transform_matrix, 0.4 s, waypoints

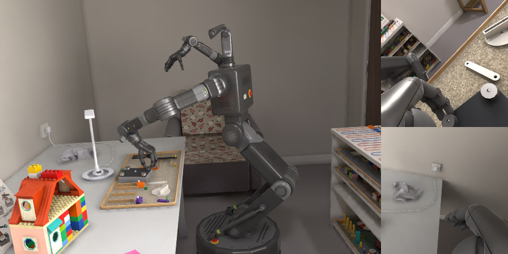R 461 -226 478, -5 41 -91, 99 12 0, 96, tips 15 -12 123, 21 106 124, 4 106 125, -13 107 122, -28 104 102. L 310 459 56, 0 0 -100, 98 18 0, 16, tips 14 -30 124, 24 -61 125, 6 -61 125, -10 -43 56, -22 -41 51. Base. Camera -648 1992 696, 41 -88 -24, -91 -40 -7
right matrix: -0.109 0.993 -0.052 0.461 0.904 0.121 0.410 -0.226 0.414 -0.003 -0.910 0.478; gripper: 0.096; thumb: 0.015 -0.012 0.123; index: 0.021 0.106 0.124; middle: 0.004 0.106 0.125; ring: -0.013 0.107 0.122; little: -0.028 0.104 0.102
left matrix: -0.175 0.985 0.001 0.310 0.985 0.175 -0.003 0.459 -0.003 0.001 -1.000 0.056; gripper: 0.016; thumb: 0.014 -0.030 0.124; index: 0.024 -0.061 0.125; middle: 0.006 -0.061 0.125; ring: -0.010 -0.043 0.056; little: -0.022 -0.041 0.051
base: 0.000 0.000 0.000

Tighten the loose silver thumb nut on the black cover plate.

right matrix: -0.109 0.993 -0.052 0.461 0.904 0.121 0.410 -0.226 0.414 -0.002 -0.910 0.478
left matrix: -0.184 0.983 0.004 0.311 0.983 0.184 0.003 0.459 0.002 0.004 -1.000 0.056; gripper: 0.019; thumb: 0.014 -0.028 0.124; index: 0.024 -0.063 0.126; middle: 0.006 -0.063 0.126; ring: -0.011 -0.042 0.056; little: -0.022 -0.042 0.050
